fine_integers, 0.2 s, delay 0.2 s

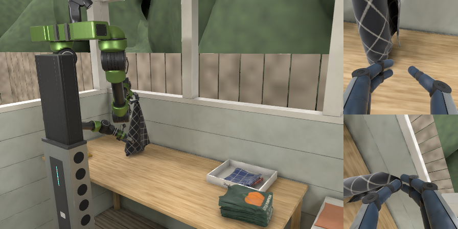R 607 159 1240, 90 15 -42, 44 -30 84, 0, tips 0 -9 147, 12 8 148, -12 6 149. L 462 102 960, 77 3 -64, 3 -100 0, 30, tips 0 24 145, 12 -23 147, -12 -23 146. Base. Camera -915 -1356 1659, 77 59 -25, 61 -79 -2
60665,15931,124016,17718,14281,12647,0,0,-862,14733,1151,800,14840,-1151,606,14855,46189,10227,95994,-28297,-452,-13240,2954,0,2380,14544,1152,-2284,14709,-1151,-2285,14634,0,0,0

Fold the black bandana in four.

60609,16702,124016,17708,14315,12758,0,0,514,14143,1151,-309,14363,-1151,-634,14373,46181,10259,95995,-28300,-452,-13246,2977,0,2402,14550,1152,-2366,14692,-1152,-2294,14629,-17,-301,-20
